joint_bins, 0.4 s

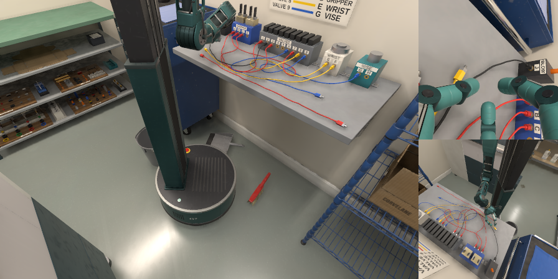R joints -63 -13 111 44 -93 7, 95 358 964, -13 83 -54, 77 43 48, 26, tips 0 -21 153, 19 11 152, -18 10 152. Torso joints 827. Base. Camera 162 -794 1391, -5 69 -72, 100 4 -3

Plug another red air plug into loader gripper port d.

188 118 108 126 82 4 45 128 128 128 128 128 128 128 128 128 128 128 128 128
